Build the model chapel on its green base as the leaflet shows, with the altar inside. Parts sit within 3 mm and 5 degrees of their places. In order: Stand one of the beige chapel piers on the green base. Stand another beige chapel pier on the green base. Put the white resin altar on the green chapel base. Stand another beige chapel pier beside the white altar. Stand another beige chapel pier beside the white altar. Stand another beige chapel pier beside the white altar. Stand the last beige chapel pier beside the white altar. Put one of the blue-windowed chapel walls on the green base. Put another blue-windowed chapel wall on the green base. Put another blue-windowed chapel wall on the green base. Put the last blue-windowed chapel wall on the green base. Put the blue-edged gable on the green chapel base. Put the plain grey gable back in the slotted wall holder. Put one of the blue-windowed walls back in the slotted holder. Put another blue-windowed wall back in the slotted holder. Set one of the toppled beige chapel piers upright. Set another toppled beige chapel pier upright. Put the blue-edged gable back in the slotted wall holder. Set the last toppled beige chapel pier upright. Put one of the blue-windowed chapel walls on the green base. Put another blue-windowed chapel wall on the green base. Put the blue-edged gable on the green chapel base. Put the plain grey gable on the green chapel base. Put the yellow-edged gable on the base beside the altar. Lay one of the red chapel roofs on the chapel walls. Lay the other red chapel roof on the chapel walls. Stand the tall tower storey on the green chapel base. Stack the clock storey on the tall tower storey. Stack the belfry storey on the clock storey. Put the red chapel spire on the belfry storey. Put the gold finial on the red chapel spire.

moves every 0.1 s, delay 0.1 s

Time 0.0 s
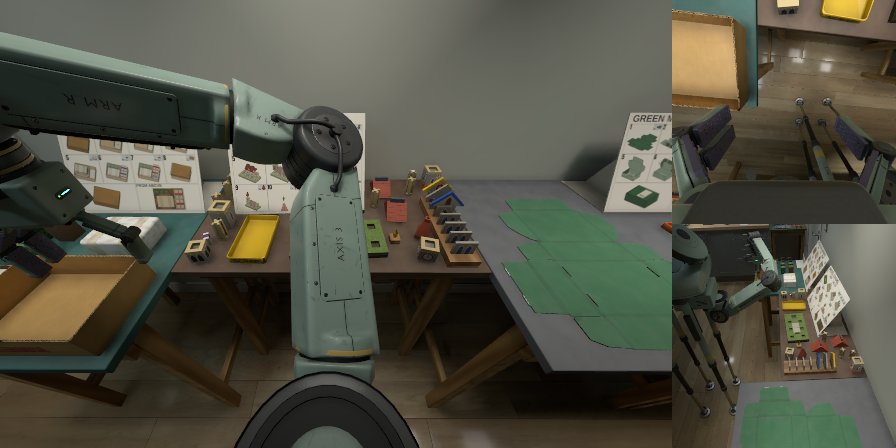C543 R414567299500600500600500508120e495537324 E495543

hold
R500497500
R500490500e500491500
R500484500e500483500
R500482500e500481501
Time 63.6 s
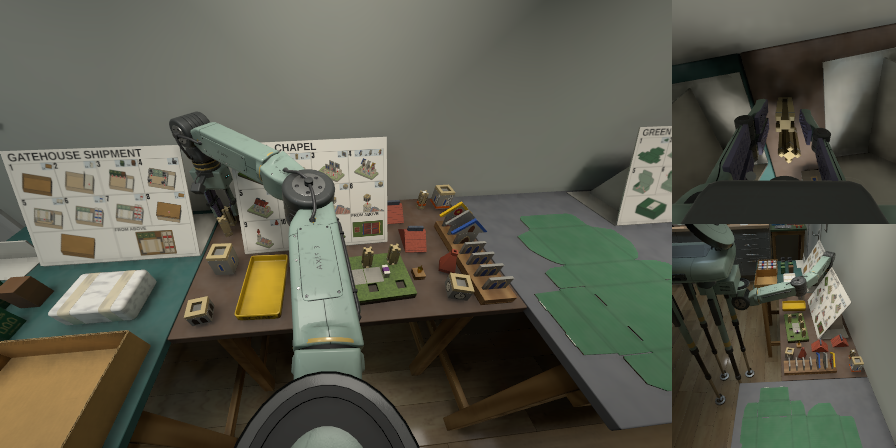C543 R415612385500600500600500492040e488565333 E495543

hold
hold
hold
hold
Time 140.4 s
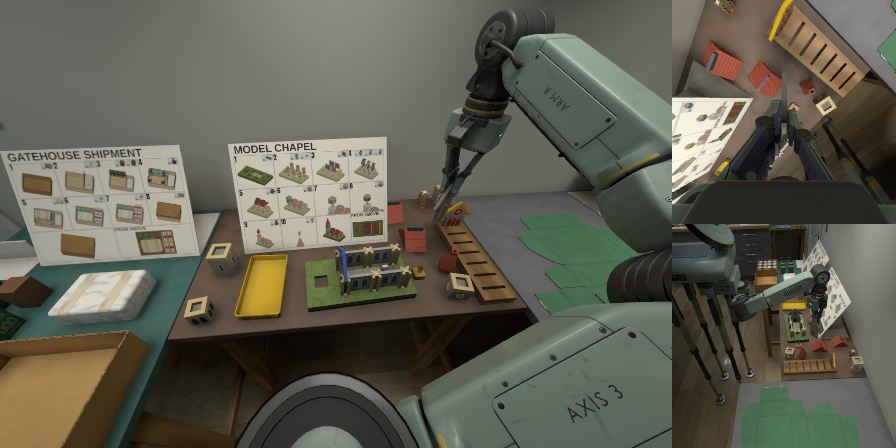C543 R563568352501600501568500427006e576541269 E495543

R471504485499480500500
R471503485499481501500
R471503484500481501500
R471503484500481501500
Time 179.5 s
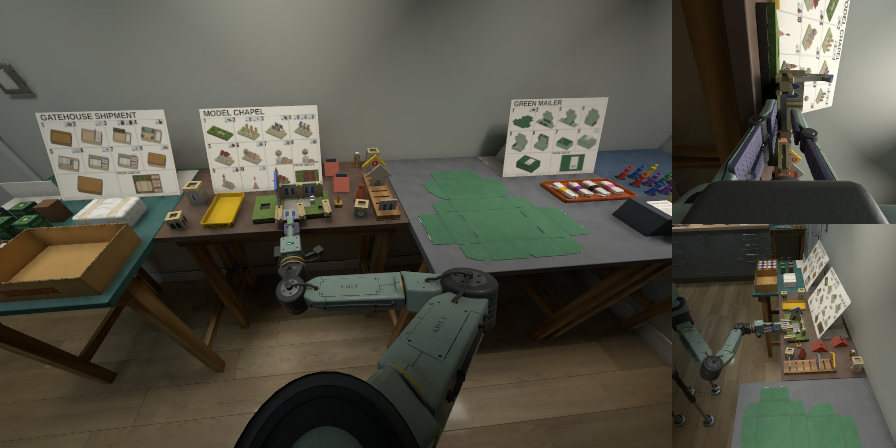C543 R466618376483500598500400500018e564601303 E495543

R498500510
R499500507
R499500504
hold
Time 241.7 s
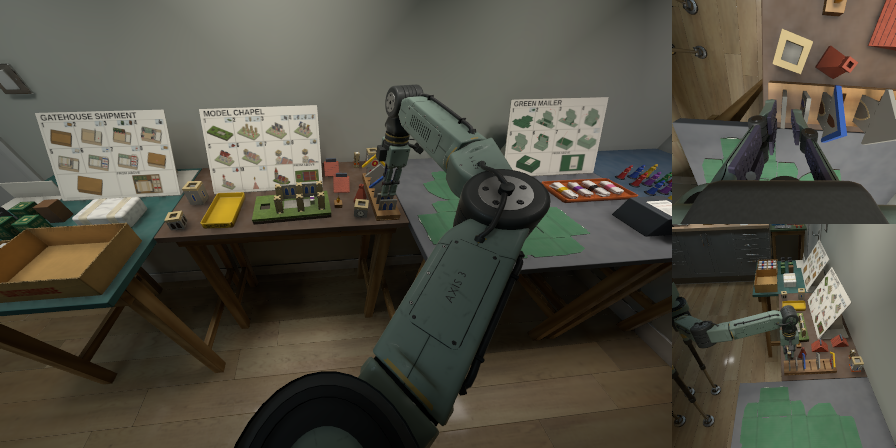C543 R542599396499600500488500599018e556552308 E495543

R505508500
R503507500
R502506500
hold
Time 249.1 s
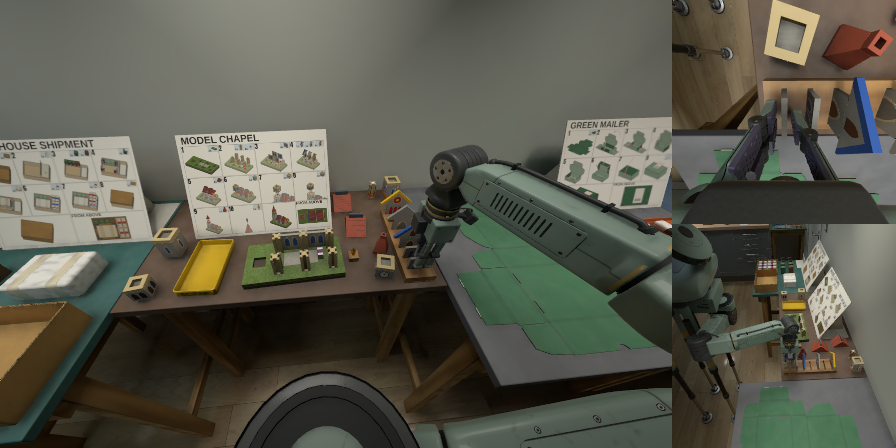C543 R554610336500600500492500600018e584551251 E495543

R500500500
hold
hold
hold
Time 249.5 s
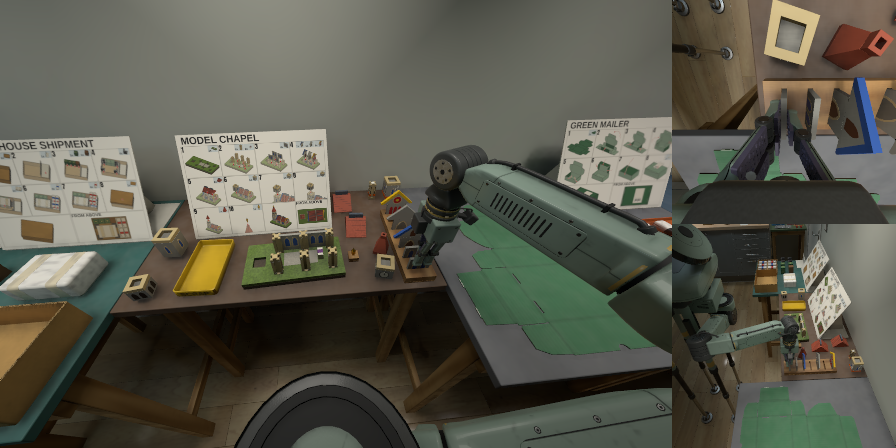C543 R554610336500600500492500600006e584551251 E495543

hold
hold
hold
R500495500
R500490500e498493498
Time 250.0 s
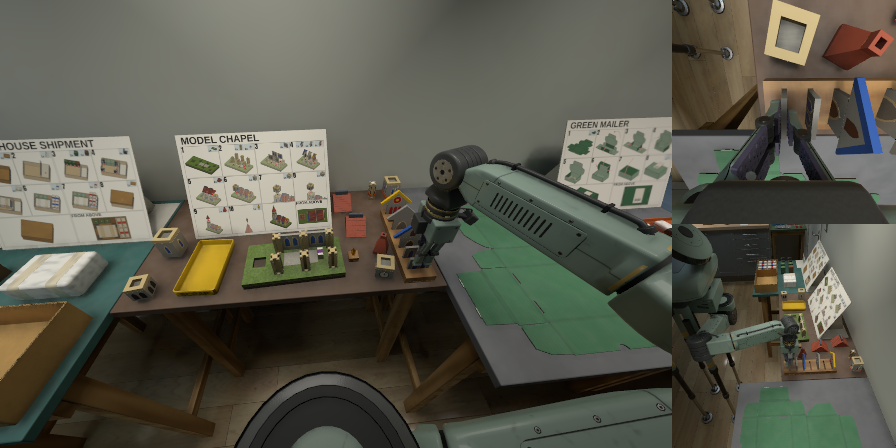C543 R554610336500600500492500600006e584551251 E495543

R500485500e497491498
R500481500e497491498
R500473500e496488499
R498464500e495487500
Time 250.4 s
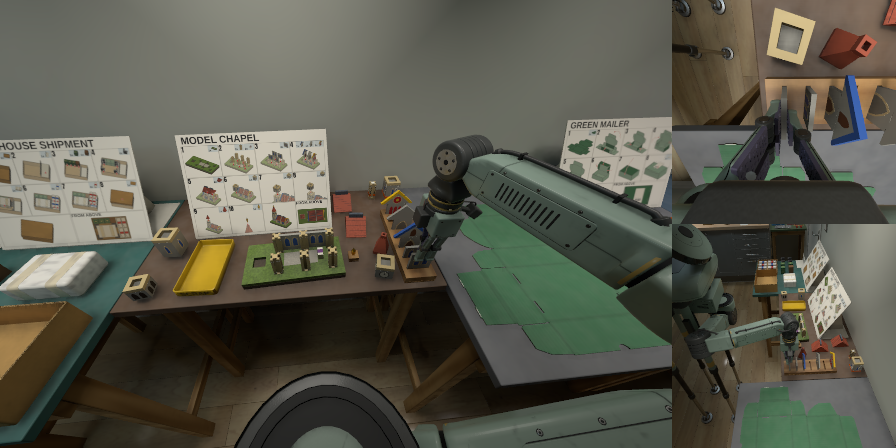C543 R554605336500600500492500600006e583548251 E495543

R486459500e497495508
R472461501500499500500
R457476502500498500500e497499523
R447489501e496502531
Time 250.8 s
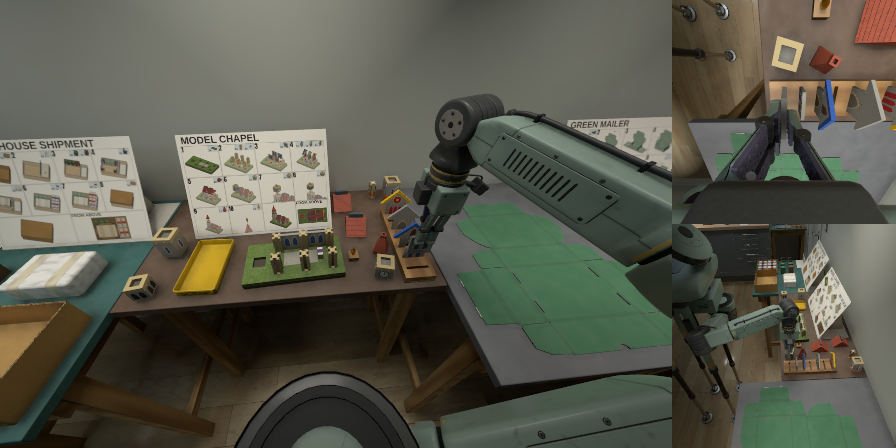C543 R548589336500600500492500600006e581544253 E495543

R442496501499498501500e494499532
R443496502e488489530
R442496501500498501500e485488531
R441496501e486499539
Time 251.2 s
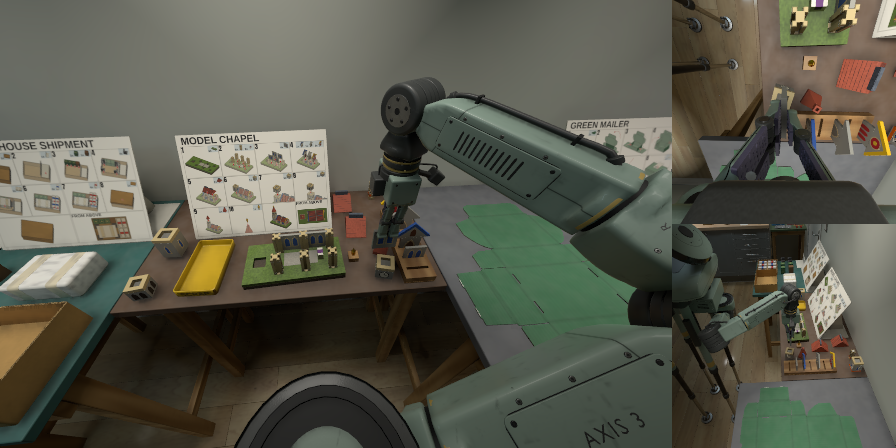C543 R526586337500600500490500599006e578543266 E495543

R442496501500498500500e483500542
R445497502
R454498501500499501500e482502536
R465499501500499501500e487508530
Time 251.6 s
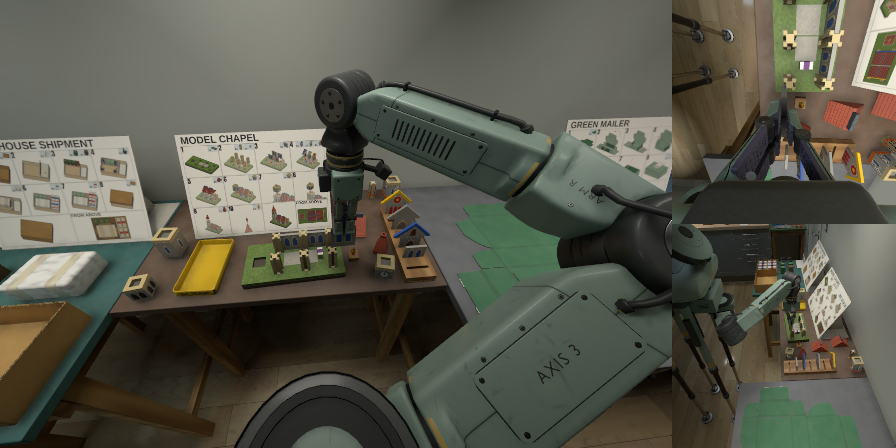C543 R502584338501600500487500599006e570540282 E495543

R477503501
R485505501
R492505500
R496505500
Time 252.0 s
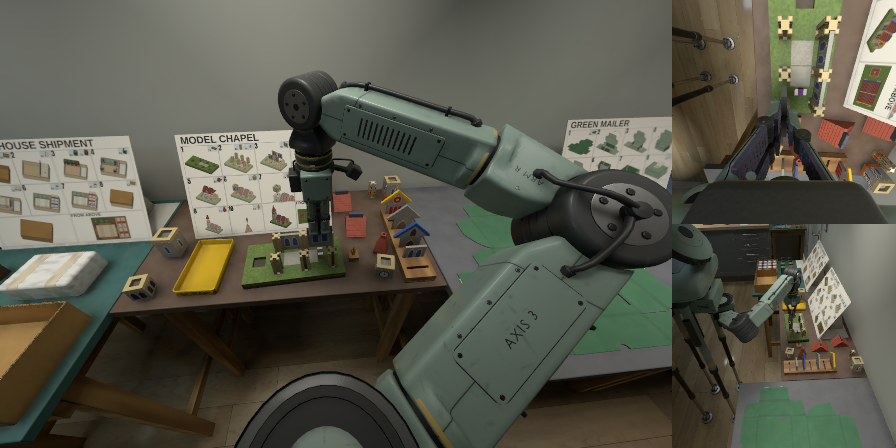C543 R491585338500600500486501599006e566542291 E495543

R498504500
R499503500
R500502500
hold
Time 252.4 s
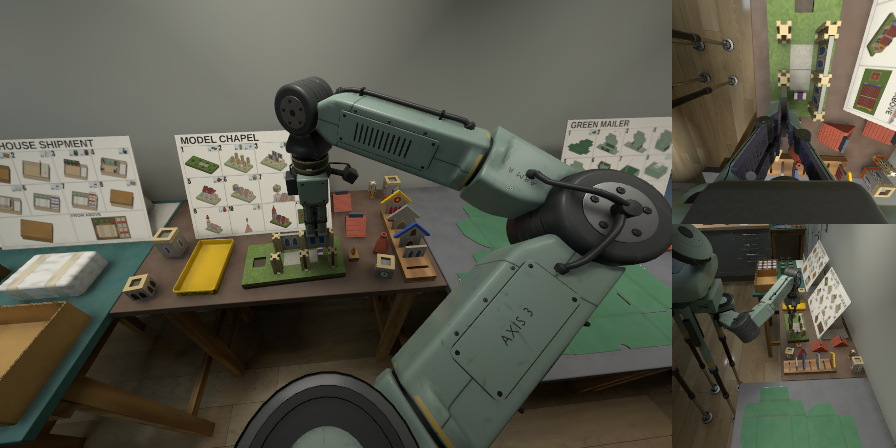C543 R489586338500600500486500599006e566542292 E495543

hold
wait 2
R501504500
R501508499500499501500
R500508499
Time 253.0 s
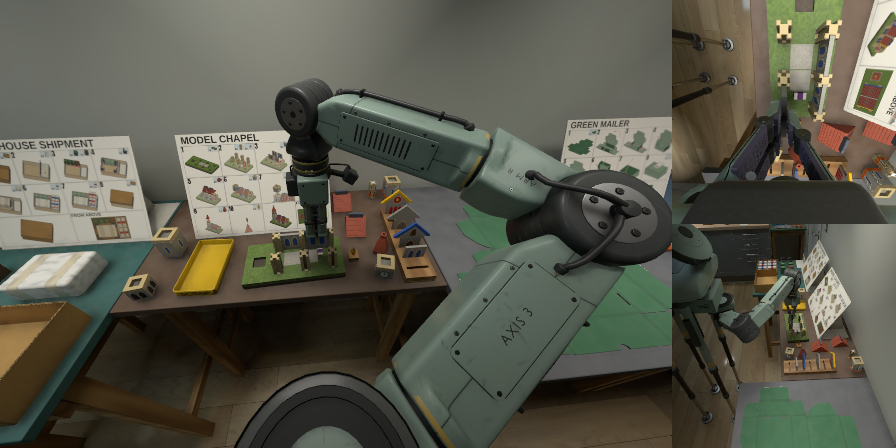C543 R490587338500600500486500599006e566543292 E495543

R500506500
R500505501
R500506500
R500510500e502501499
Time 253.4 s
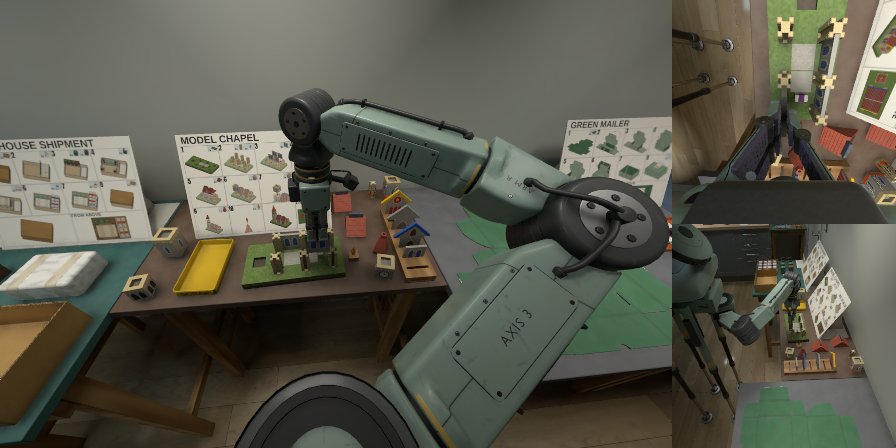C543 R490590338499600500486500599006e567545293 E495543

R500515500
R500518500
R500519500
R500520500
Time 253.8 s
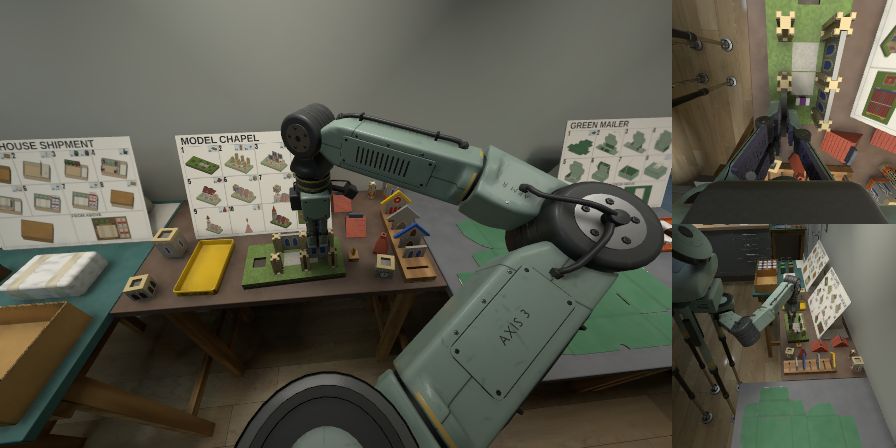C543 R490595338499600500486500599006e568547293 E495543

R500518500
R500514500e502504500
R500510500
hold
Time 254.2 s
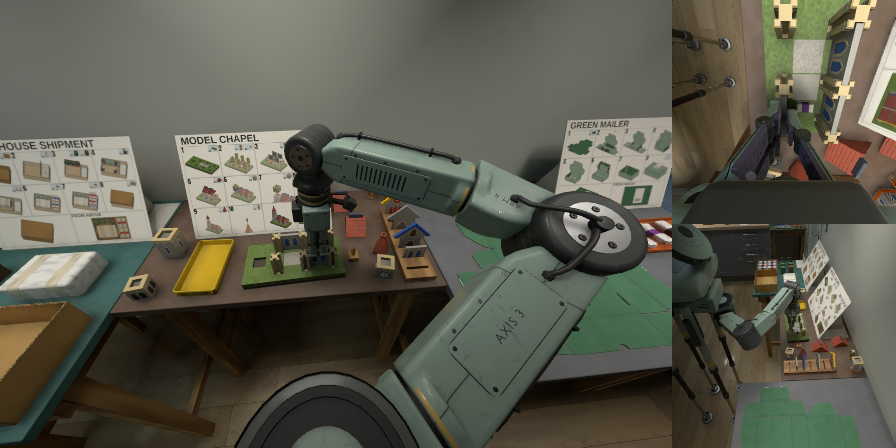C543 R490604338499600500486500599006e569550294 E495543

R500501500
hold
hold
R500501500500500500510
hold
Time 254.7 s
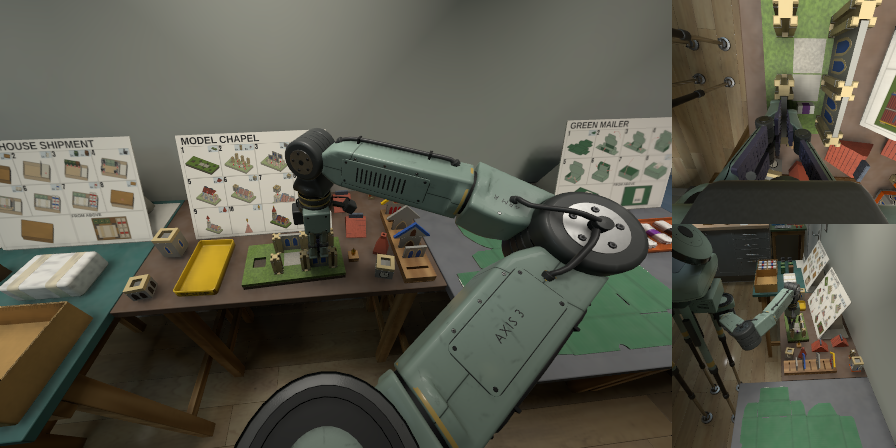C543 R490605338499600500486500599006e569551294 E495543

hold
hold
hold
hold
R500497500
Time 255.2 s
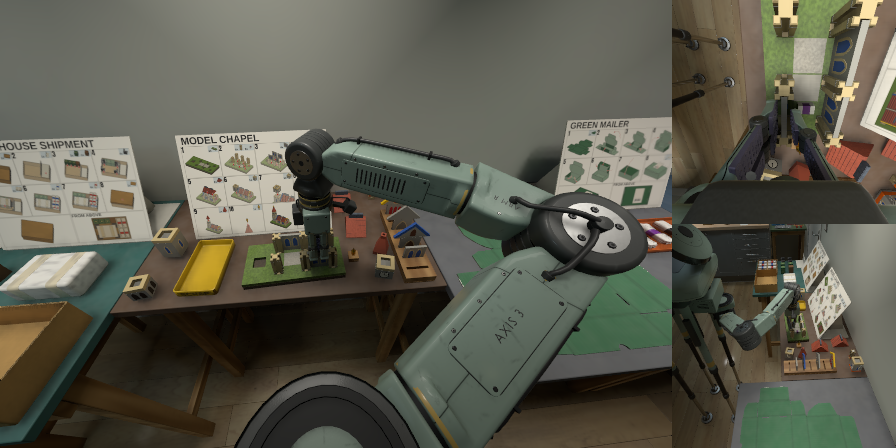C543 R490605338499600500486500599016e569551294 E495543

R500491500
R503482500
R509472501e501489491
R522472503500501500500e507491483
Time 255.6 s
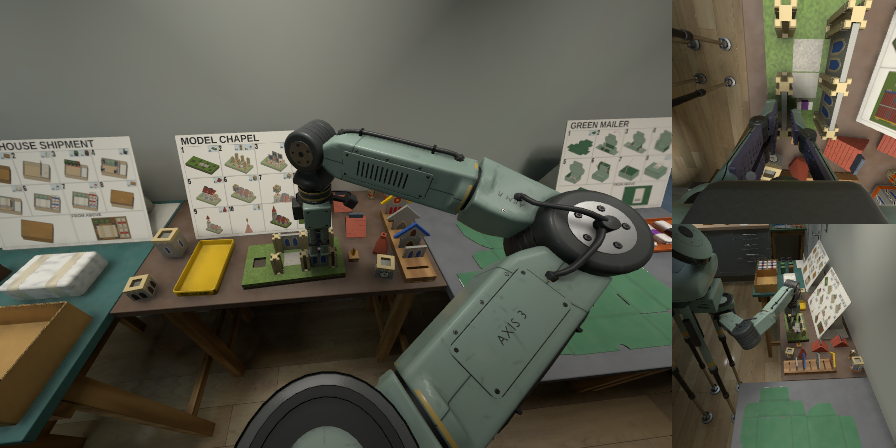C543 R491600338499600500485500599016e569550293 E495543

R539480505e515500476
R552489506500501500500e520508471
R556493507500502500500e520510470
R555494507500502499500e516508472
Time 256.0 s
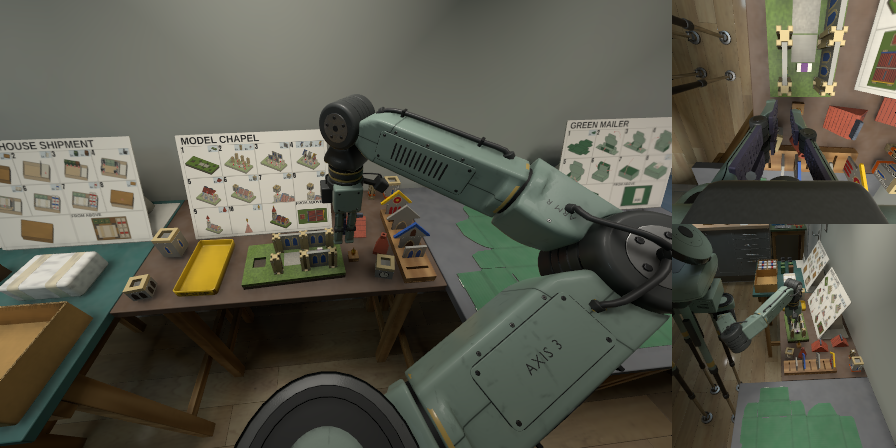C543 R507592340499600500487500599016e574549284 E495543

R555493507e514508474
R556493507500501499500e511505475
R556493507500502499500e507492472
R556494507500502499500e504490475
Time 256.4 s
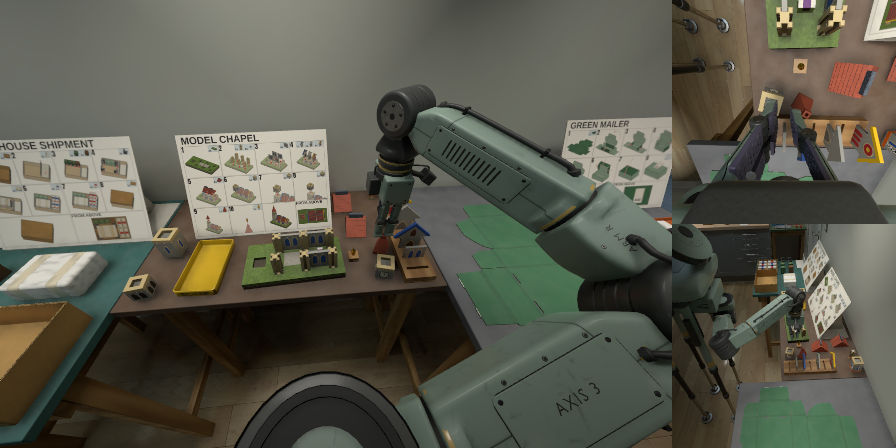C543 R530589343499600500489500599016e580552272 E495543

R555496507500502499500e504497481
R546508506e506508487
R531526504e507515492
R514534502e507518495
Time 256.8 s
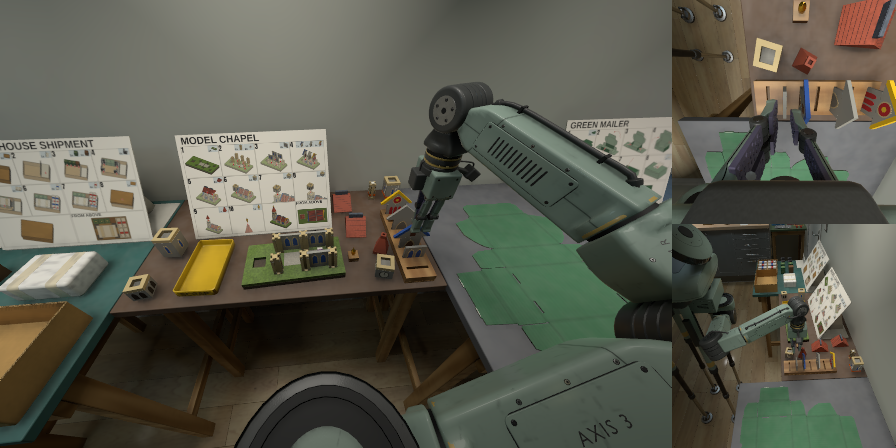C543 R551590345499600500492500600016e582552264 E495543

R504530501e505515497
R500520500
R500513500
R500507500
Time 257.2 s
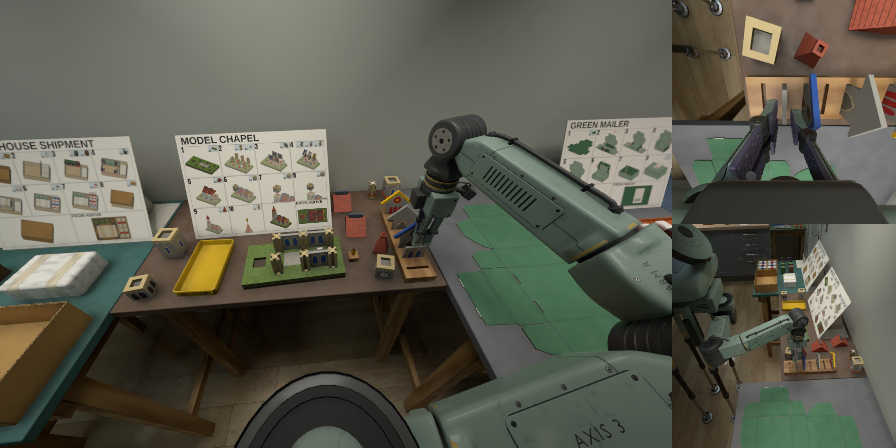C543 R553601345500600500491500600016e584558263 E495543

R500505500
R499503500
R500502500
hold
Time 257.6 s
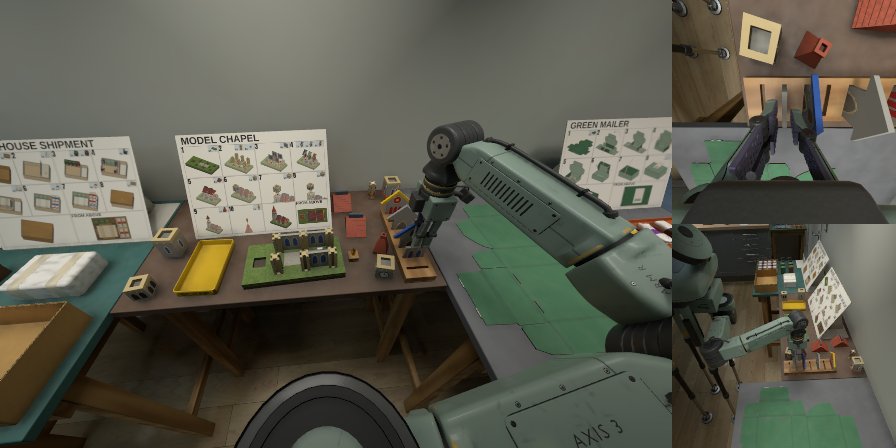C543 R553603345500600500492500600016e585559263 E495543

hold
hold
R500505500
R500510501
R500515501
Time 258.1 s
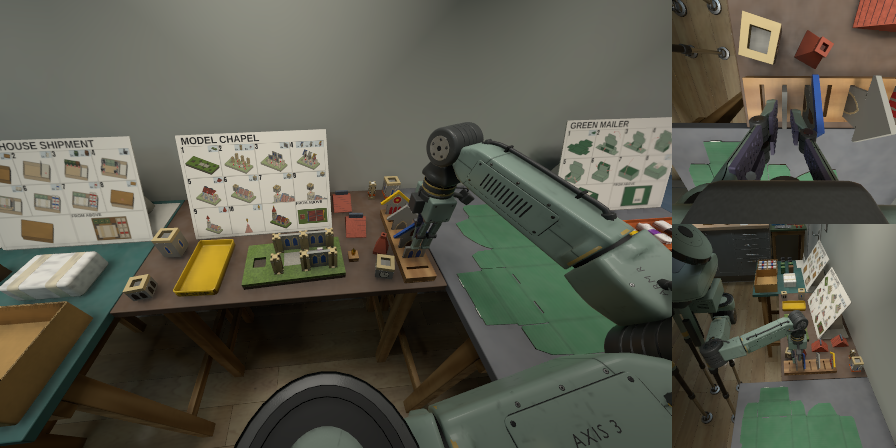C543 R553605346500600500492500600016e585560263 E495543

R500516500
R500512500e501503498
R501506500
hold
